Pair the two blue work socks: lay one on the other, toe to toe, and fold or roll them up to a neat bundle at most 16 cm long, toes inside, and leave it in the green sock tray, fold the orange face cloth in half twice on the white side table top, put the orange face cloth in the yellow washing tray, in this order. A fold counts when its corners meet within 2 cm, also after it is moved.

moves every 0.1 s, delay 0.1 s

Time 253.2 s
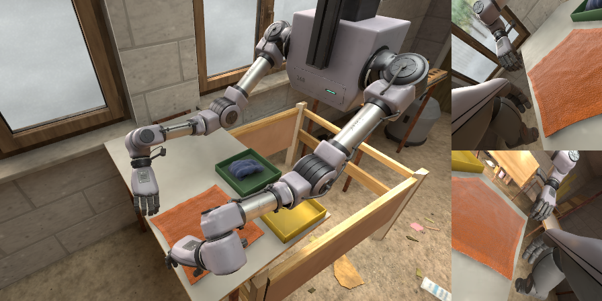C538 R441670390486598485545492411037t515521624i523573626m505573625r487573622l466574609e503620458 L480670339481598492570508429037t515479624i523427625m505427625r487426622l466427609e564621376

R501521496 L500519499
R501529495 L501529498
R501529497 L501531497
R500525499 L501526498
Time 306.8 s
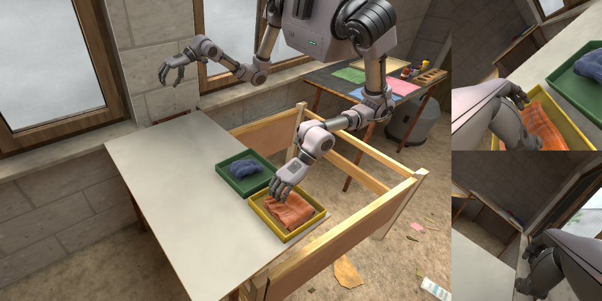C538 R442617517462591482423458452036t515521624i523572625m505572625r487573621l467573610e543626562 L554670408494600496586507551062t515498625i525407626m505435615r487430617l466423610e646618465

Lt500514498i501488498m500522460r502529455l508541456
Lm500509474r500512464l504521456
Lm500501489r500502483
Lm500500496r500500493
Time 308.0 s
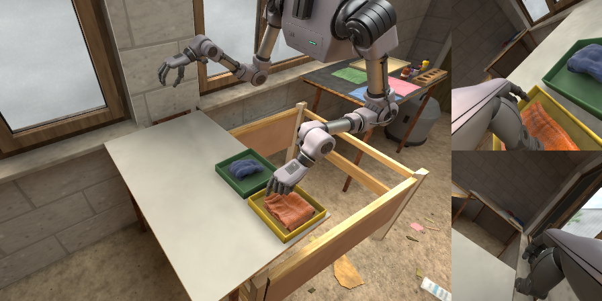C538 R442617517462591482423458452036t515521624i523572625m505572625r487573621l467573610e543626562 L553670406498600494594504533049t515496625i525408626m505456574r489460566l473463559e647619456

L495499494498518495500t500496500i499507499
L495499494498518495500t500494500i500503500
L494499495498518496500t501479498i499516499m500500498r500500498l500499498
L495500494498517496500t500499500i500502500m500501500r500500499l500499500
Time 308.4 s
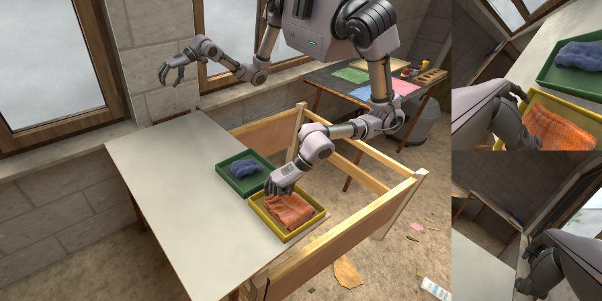C538 R442617517462591482423458452036t515521624i523572625m505572625r487573621l467573610e543626562 L551669403502600490600498507035t515486624i524416626m505456574r489460566l473462559e646619444

L495500494498517496500t500495500i499509500m500501500
L495501494497518496500t499510500i500495500m500500501r500500501l500500501
L494501494497518496500t500506500
L494502494498517495500
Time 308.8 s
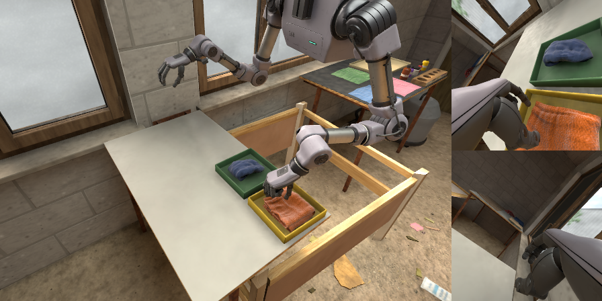C538 R442617517462591482423458452036t515521624i523572625m505572625r487573621l467573610e543626562 L549670401505599486598493484034t515487624i523420626m505457574r489460565l473462559e643620437

L494504493498517495500
L494504492498517496500
L495504493498517496500
L495504493498517495500
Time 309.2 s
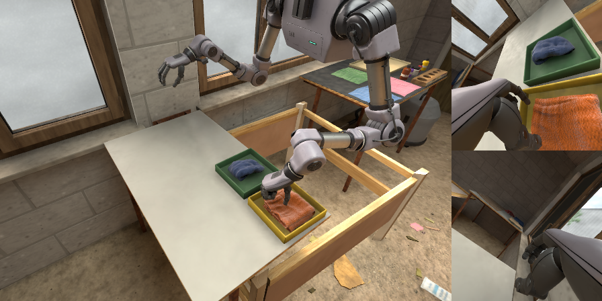C538 R442617517462591482423458452036t515521624i523572625m505572625r487573621l467573610e543626562 L546671398507598481591486460039t515491624i524417626m505457574r489460566l473462559e637621430

L494504494498517495500
L494504494498516496500
L495503495498514497500
L498502497499508498500
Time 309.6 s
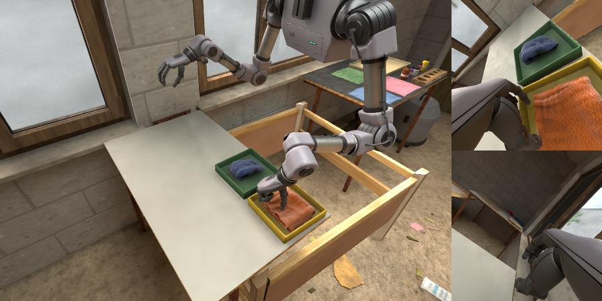C538 R442617517462591482423458452036t515521624i523572625m505572625r487573621l467573610e543626562 L544673395508597475576478439039t515491624i524417626m505457574r489460566l473462559e628623426

hold
hold
L501501500
L501504499500497499500
L502507498500495497500
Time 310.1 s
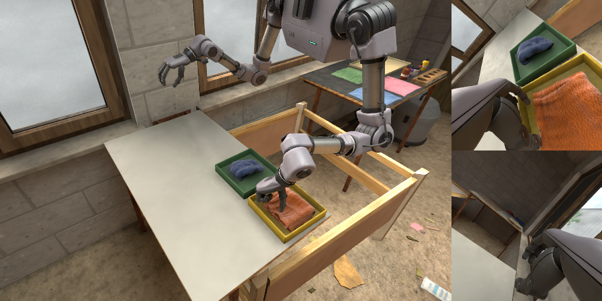C538 R442617517462591482423458452036t515521624i523572625m505572625r487573621l467573610e543626562 L544673394508597475575477437039t515491624i524417626m505457574r489460566l473462559e627623426

L503508500500496498500
L503508500
L503507500
L501507500
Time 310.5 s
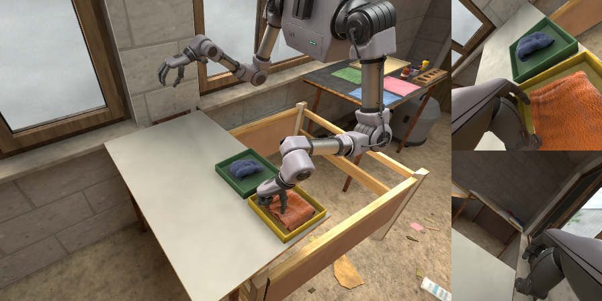C538 R442617517462591482423458452036t515521624i523572625m505572625r487573621l467573610e543626562 L545677394512596476577476441039t515491624i524417626m505457574r489460566l473462559e627624427

L500506501
L500506501
hold
hold
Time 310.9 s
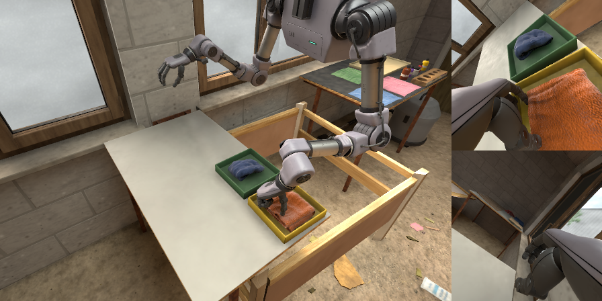C538 R442617517462591482423458452036t515521624i523572625m505572625r487573621l467573610e543626562 L545679394512596476577476441039t515491624i524417626m505457574r489460566l473462559e627624428

hold
L500502500
L501504500501500501500
L501504499503500504500i500499500
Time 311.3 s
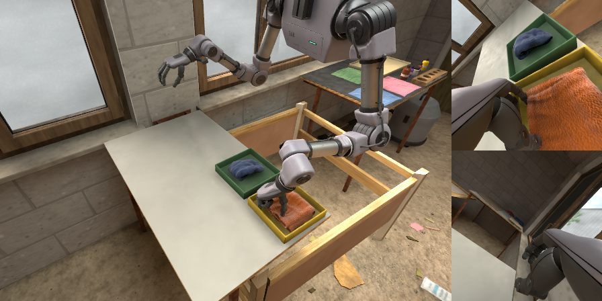C538 R442617517462591482423458452036t515521624i523572625m505572625r487573621l467573610e543626562 L545680394511597476577477441039t515491624i524417625m505457574r489460566l473462559e627624428

L503504499504500506500t500501500i500498500
L503503498503500505500t500502500i500497500
L503502498502500502500i500497500
Lt500504500i500495500
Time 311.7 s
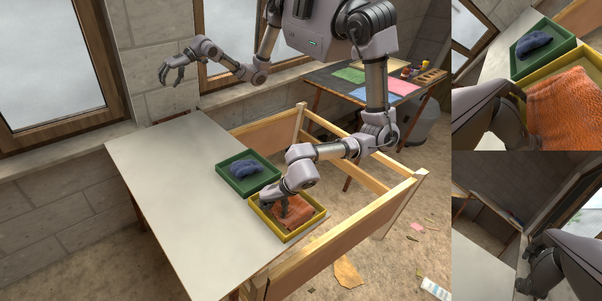C538 R442617517462591482423458452036t515521624i523572625m505572625r487573621l467573610e543626562 L546681394505598481578484440041t515492624i524415625m505457574r489460566l473462559e631621424

L502501499501500501500t500503500i500496500
L503501499t500506500i501494500
L503501498
L502501498t500507500i501494500
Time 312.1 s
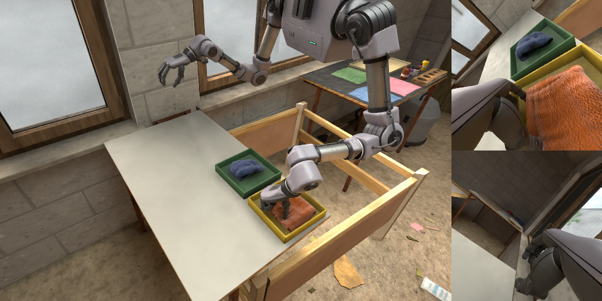C538 R442617517462591482423458452036t515521624i523572625m505572625r487573621l467573610e543626562 L547681393504598481579486440048t515496624i524410625m505457574r489460566l473462559e633620422

L502501499501500500500
L502501499501500501500t500506499i501494500
L502501498t500505499
L501499499
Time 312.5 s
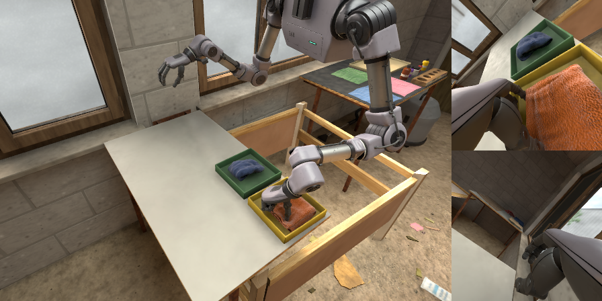C538 R442617517462591482423458452036t515521624i523572625m505572625r487573621l467573610e543626562 L547681392503598482579487440056t515502624i525404626m505457574r489460566l473462559e634619421

L500497500t500495501i500505501
L499493499t500485501i499514501m500500498r500500498l500500498
L499488499t501476501i498523500m500500497r500500497
L499484499t501476499i498523498m500500497l500500497
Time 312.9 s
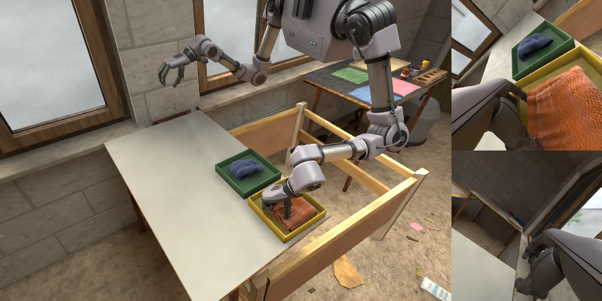C538 R442617517462591482423458452036t515521624i523572625m505572625r487573621l467573610e543626562 L547678392503598482579487440037t515489625i524418627m505456572r489460564l473462558e635619419

L500483500t501484498i499514498m500500497r500500497
L502480503t499512500i501489500m500500503r500500503l500501502
L505478506t499520501i502481501
L506479508t499522500i502480500l500500503
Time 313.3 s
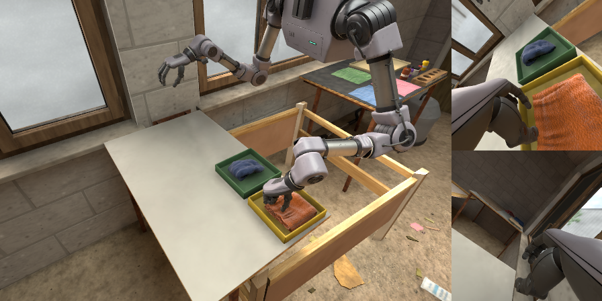C538 R442617517462591482423458452036t515521624i523572625m505572625r487573621l467573610e543626562 L548670393503598482579487440036t515488625i524418626m505457573r489460565l473463558e639615415

L506483507
L503490504
hold
hold
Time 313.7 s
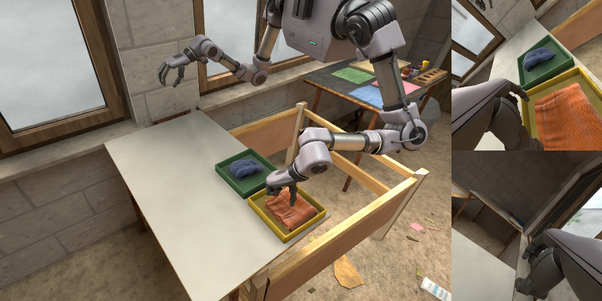C538 R442617517462591482423458452036t515521624i523572625m505572625r487573621l467573610e543626562 L550665395503598482579487440053t515500624i525408625m505457574r489460566l473462560e642613413

hold
L495495498499499501500
L489489496498497503500t500503500i500496500
L480481494497495506500t501507500i501493500
L474474492496492509500t501508500i501492500
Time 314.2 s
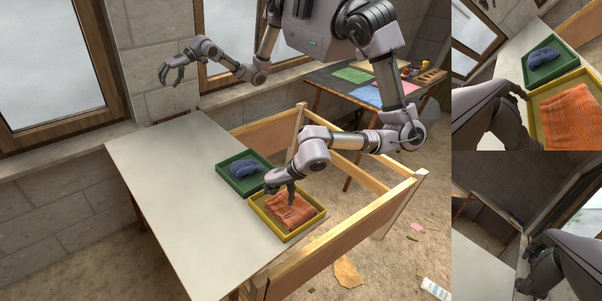C538 R442617517462591482423458452036t515521624i523572625m505572625r487573621l467573610e543626562 L545661394499598480582489443058t515503624i525404625m505457574r489460566l473462560e640614413

L471467491496491511500t500505500
L471464491496491511500t500502500
L473464491496491511500
L476466493497491511500
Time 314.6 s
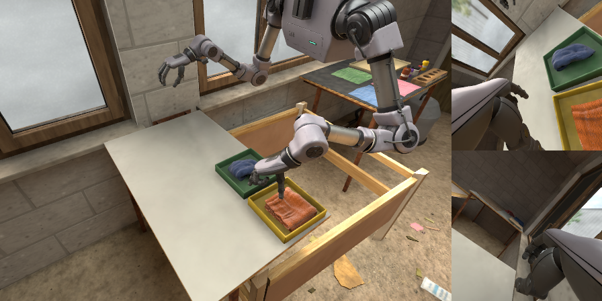C538 R442617517462591482423458452036t515521624i523572625m505572625r487573621l467573610e543626562 L532646390487596474589500455066t515508624i525399625m505457574r489460566l473462560e635616412

L483474495497494509500
L489483496498496506500
L494491498
hold
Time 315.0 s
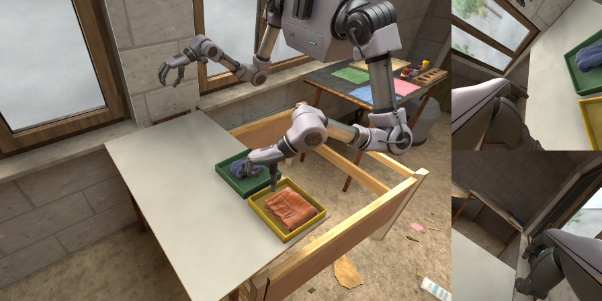C538 R442617517462591482423458452036t515521624i523572625m505572625r487573621l467573610e543626562 L527638388480593470592507461066t515508624i525399625m505457574r489460566l473462560e632617413

hold
hold
hold
hold
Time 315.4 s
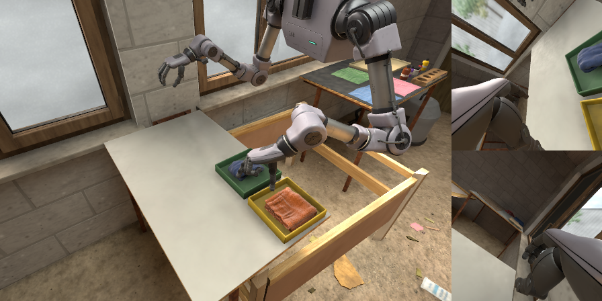C538 R442617517462591482423458452036t515521624i523572625m505572625r487573621l467573610e543626562 L527637388480593470592507461066t515508624i525399625m505457574r489460566l473462560e631617413

hold
hold
hold
hold
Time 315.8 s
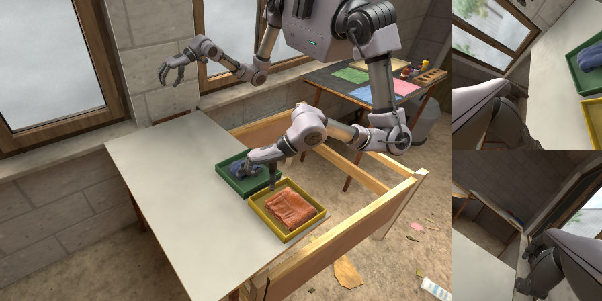C538 R442617517462591482423458452036t515521624i523572625m505572625r487573621l467573610e543626562 L527637388480593470592507461066t515508624i525399625m505457574r489460566l473462560e631617413

done
